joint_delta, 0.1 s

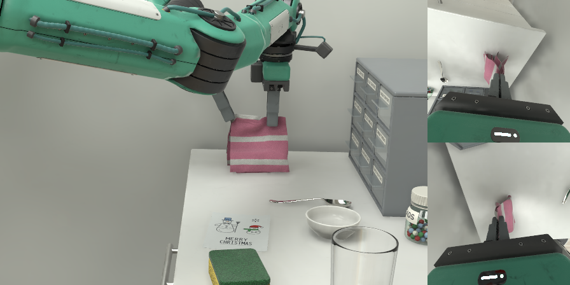R joints 75 16 -65 48 67 -89 -108, 804 -180 100, 7 7 -100, -69 -71 -10, 3. L joints 87 2 -100 64 -105 58 -156, 743 -118 108, 39 -22 -90, 68 72 11, 2. Torso joints 625. Camera -222 -1052 440, 68 68 -28, 71 -70 2

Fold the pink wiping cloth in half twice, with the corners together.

R490500512504497541499497 L505498481495474500504502
